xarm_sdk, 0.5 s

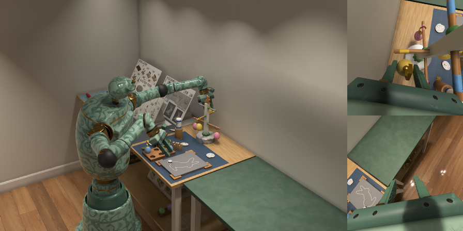R 486 -254 314, 60 -1 -80, -2 -100 -1, 46. L 581 571 195, 35 -27 -90, -72 -69 -8, 42. Base. Camera 914 -1970 1368, -21 88 -43, 97 23 0
right.set_servo_cartesian([486.3, -253.6, 314.4, -179.6, -37.1, -1.3])
right.set_gripper_position(353)
left.set_servo_cartesian([581.1, 570.6, 195.4, -174.8, -25.9, -48.7])
left.set_gripper_position(325)
base.move(0.0, 0.0, 0.0)

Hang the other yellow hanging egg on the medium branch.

right.set_servo_cartesian([486.3, -253.4, 314.3, -179.7, -37.1, -1.3])
left.set_servo_cartesian([588.4, 570.7, 164.3, -179.2, -28.1, -35.5])
left.set_gripper_position(305)
base.move(-0.1, 0.0, 0.0)
